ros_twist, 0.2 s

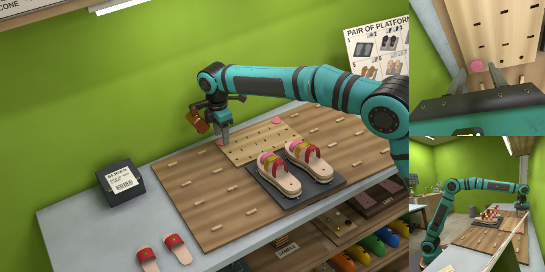R 893 50 872, 0 0 -100, -94 35 0, 52. Camera 15 870 1746, 62 -53 -58, -71 -69 -13

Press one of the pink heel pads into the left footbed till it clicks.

twist: {linear: {x: 0.000, y: 0.001, z: -0.037}, angular: {x: 0.00, y: 0.00, z: 0.00}}
gripper: {position: 0.052}
